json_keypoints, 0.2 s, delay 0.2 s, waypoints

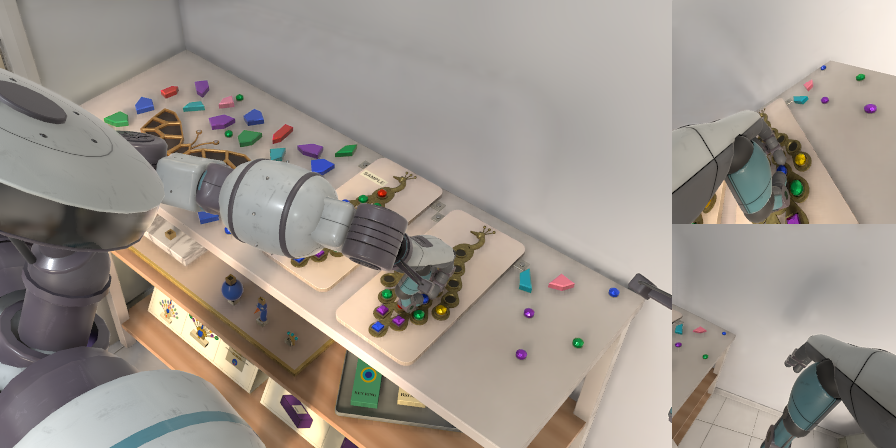R 718 -381 264, 0 0 -100, 100 0 0, 119, tips 21 -14 152, 30 130 154, 6 130 155. L 698 79 17, 0 0 -100, -99 -14 0, 3, tips 18 -40 133, 27 -71 136, 9 -56 79. Base. Camera 2 -543 1083, 45 56 -69, 77 -63 -1
{"right": {"points": [717.8, -381.2, 384.3, 648.4, -381.1, 264.2, 787.4, -381.1, 264.4], "thumb": [21.3, -13.5, 151.9], "index": [30.0, 129.6, 153.6], "middle": [5.7, 130.2, 154.5]}, "left": {"points": [698.3, 79.6, 137.4, 687.0, 77.4, 17.4, 709.9, 80.7, 17.5], "thumb": [17.8, -40.2, 132.8], "index": [27.2, -71.4, 136.0], "middle": [8.9, -56.0, 78.9]}, "base": [0.0, 0.0, 0.000]}

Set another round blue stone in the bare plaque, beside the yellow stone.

{"right": {"points": [719.1, -380.8, 383.6, 649.6, -380.7, 263.6, 788.6, -380.7, 263.6]}, "left": {"points": [697.7, 82.6, 121.0, 687.6, 81.4, 1.0, 707.4, 84.1, 0.9], "thumb": [25.8, -58.2, 124.8], "index": [30.9, -53.8, 125.6], "middle": [8.9, -56.1, 78.9]}, "base": [0.3, -0.5, 0.001]}
